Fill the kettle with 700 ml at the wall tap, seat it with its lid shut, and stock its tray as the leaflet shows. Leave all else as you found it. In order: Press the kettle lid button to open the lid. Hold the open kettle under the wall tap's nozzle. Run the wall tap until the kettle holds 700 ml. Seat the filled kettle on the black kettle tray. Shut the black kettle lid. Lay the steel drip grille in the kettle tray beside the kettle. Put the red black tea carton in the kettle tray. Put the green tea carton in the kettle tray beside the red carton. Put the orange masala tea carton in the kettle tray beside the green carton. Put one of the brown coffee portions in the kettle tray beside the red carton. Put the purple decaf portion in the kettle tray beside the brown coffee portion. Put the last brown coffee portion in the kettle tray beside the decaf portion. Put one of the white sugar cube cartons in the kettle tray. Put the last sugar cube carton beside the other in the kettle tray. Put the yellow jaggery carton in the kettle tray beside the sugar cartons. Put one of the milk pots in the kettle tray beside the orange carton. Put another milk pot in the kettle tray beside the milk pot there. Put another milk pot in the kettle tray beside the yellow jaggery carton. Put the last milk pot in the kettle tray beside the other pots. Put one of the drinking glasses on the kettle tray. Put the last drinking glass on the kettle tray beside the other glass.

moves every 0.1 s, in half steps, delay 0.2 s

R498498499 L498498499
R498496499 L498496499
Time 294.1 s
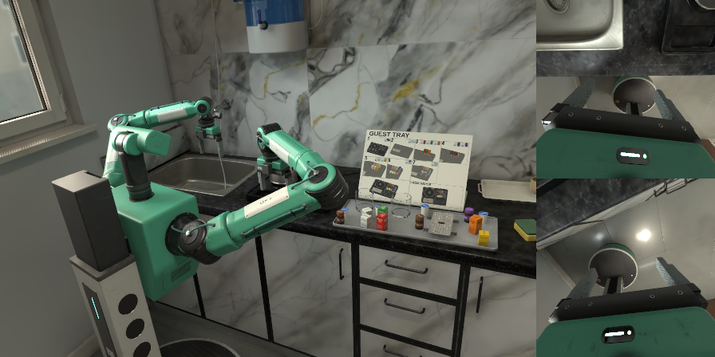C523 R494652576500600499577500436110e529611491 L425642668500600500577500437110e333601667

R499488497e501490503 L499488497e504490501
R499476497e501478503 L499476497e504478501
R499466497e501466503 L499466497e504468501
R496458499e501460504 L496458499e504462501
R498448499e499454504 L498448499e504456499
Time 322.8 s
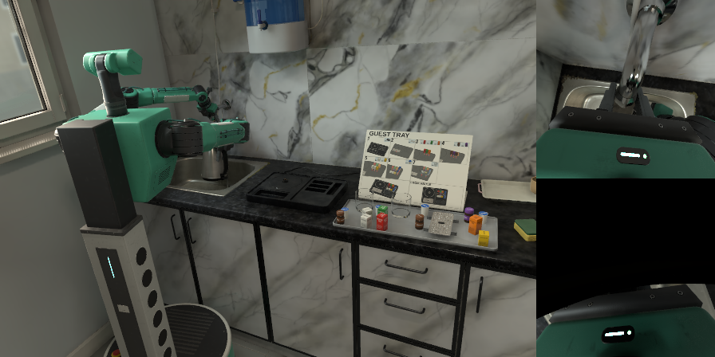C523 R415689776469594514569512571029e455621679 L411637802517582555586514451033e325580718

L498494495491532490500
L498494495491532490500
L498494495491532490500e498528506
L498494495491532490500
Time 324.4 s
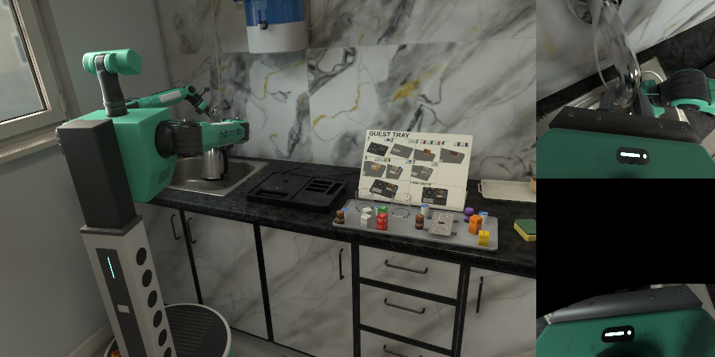C523 R415689776469594514569512571029e455621679 L414638800556582511538486409033e324595720

hold
hold
hold
hold
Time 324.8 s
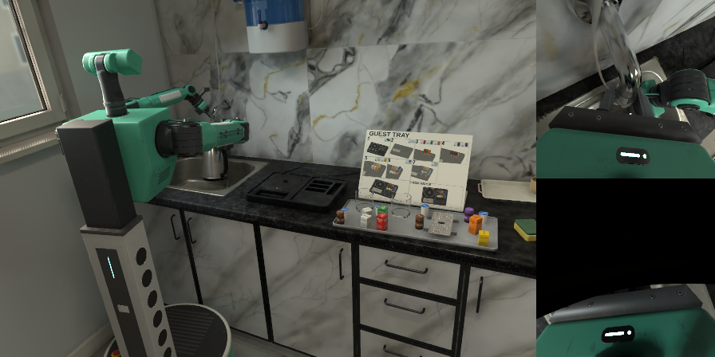C523 R415689776469594514569512571029e455621679 L414638800556582511538486409033e324595720

hold
hold
hold
hold
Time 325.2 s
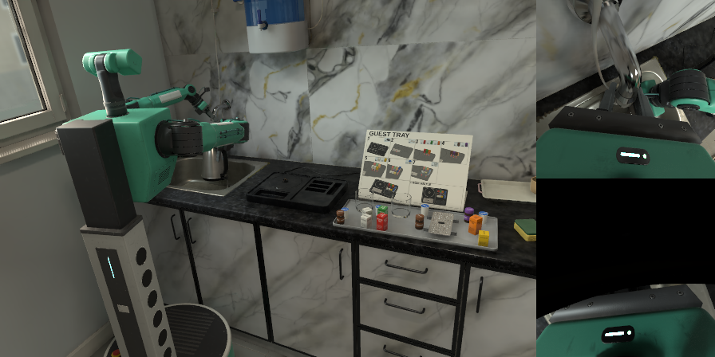C523 R415689776469594514569512571029e455621679 L414638800556582511538486409033e324595720

hold
hold
hold
hold
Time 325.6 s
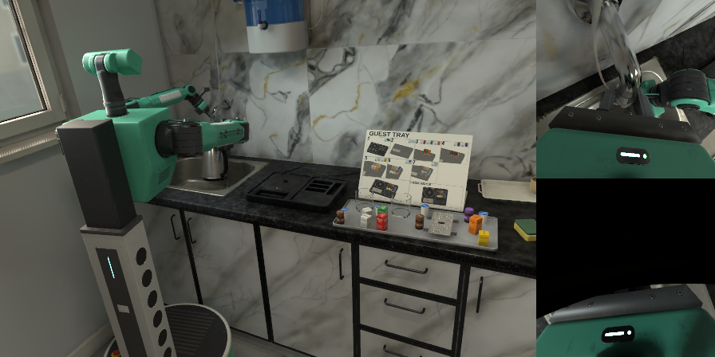C523 R415689776469594514569512571029e455621679 L414638800556582511538486409033e324595720

hold
hold
hold
hold
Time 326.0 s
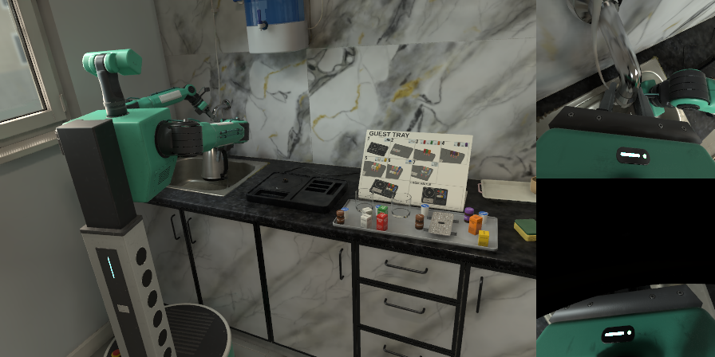C523 R415689776469594514569512571029e455621679 L414638800556582511538486409033e324595720

hold
hold
hold
hold
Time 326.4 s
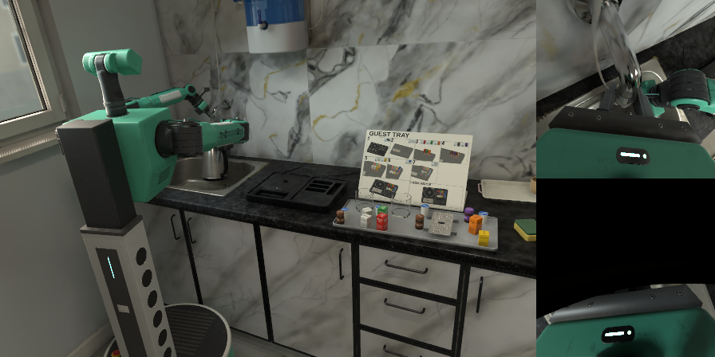C523 R415689776469594514569512571029e455621679 L414638800556582511538486409033e324595720

hold
hold
hold
hold
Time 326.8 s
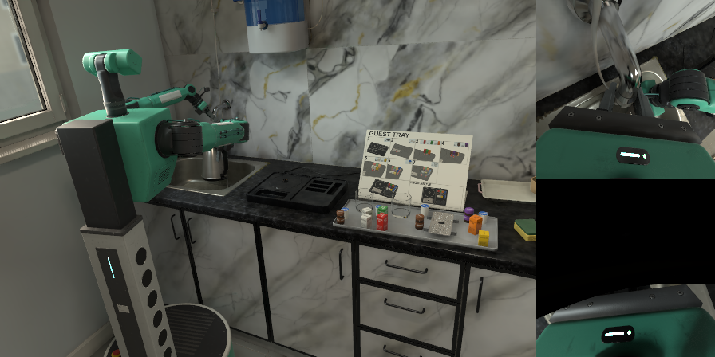C523 R415689776469594514569512571029e455621679 L414638800556582511538486409033e324595720

hold
hold
hold
hold
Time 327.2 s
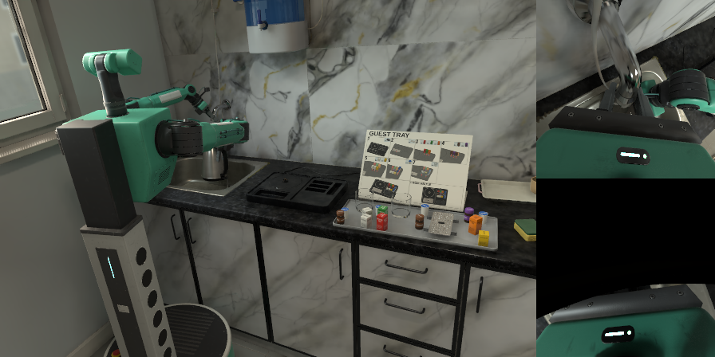C523 R415689776469594514570512571029e455621679 L414638800556582511538486409033e324595720

hold
hold
hold
hold
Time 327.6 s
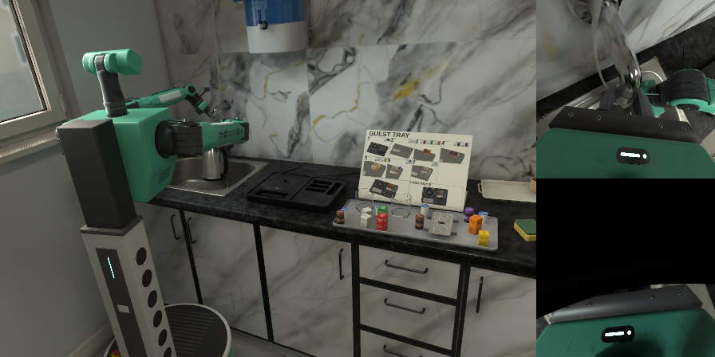C523 R415689776469594514570512571029e455621679 L414638800556582511538486409033e324595720

hold
hold
hold
hold
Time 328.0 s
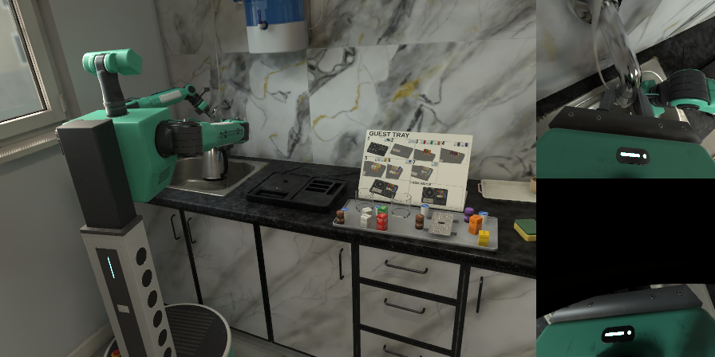C523 R415689776469594514570512571029e455621679 L414638800556582511538486409033e324595720

hold
hold
hold
hold
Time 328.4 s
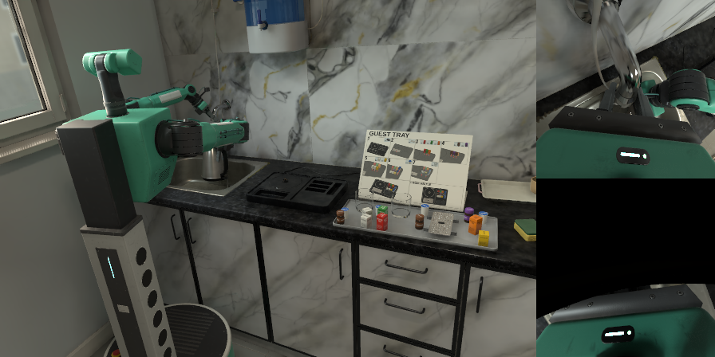C523 R415689776469594514570512571029e455621679 L414638800556582511538486409033e324595720

hold
hold
hold
hold
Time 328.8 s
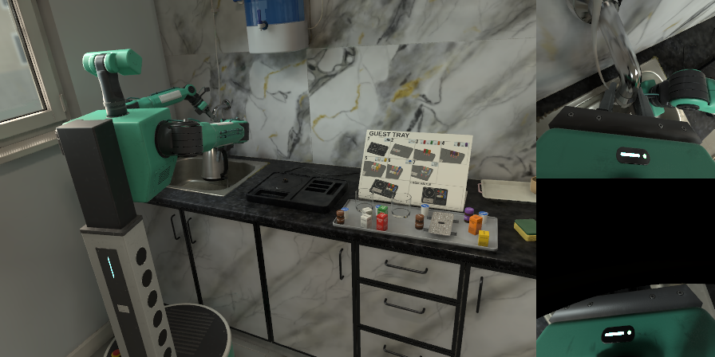C523 R415689776469594514570512571029e455621679 L414638800556582511538486409033e324595720

hold
hold
hold
hold
